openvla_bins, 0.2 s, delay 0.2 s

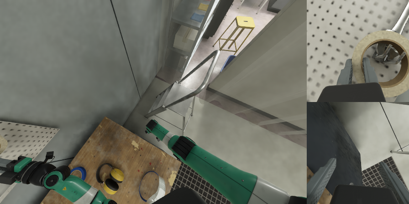R -6 231 832, 0 36 93, 90 -40 15, 80. L -590 204 348, -92 -34 -18, 38 -89 -27, 18. Camera 846, 0 -36 -93

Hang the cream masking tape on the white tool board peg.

128 128 128 128 128 128 255 128 129 132 128 129 129 0
